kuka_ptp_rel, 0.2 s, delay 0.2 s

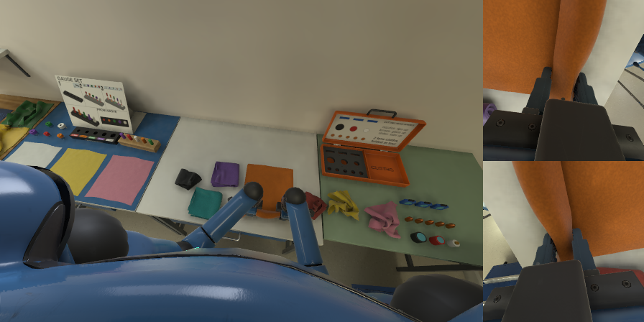R joints -15 -9 102 0 -93 -75, 365 -139 832, 0 0 -100, 100 0 0, 27. L joints -36 -1 94 0 -93 -55, 361 12 832, -1 -1 -100, -100 0 1, 34. Torso joints 776. Base. Head 10 58. Camera 98 12 1688, 52 9 -85, 17 -98 0

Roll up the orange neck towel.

L: GRIP(26.1)
